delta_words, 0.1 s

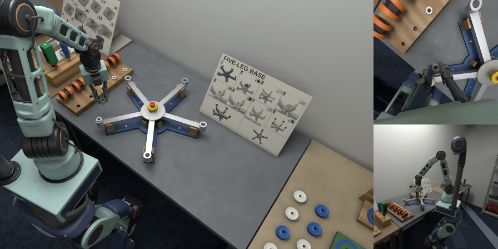R -332 947 830, -1 100 1, 92 0 39, 21. Base. Camera 1091, 3 80 59, 100 -4 0

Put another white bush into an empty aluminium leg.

R right 41 up 5 near 45 tipnear 1 close 21 B500500500
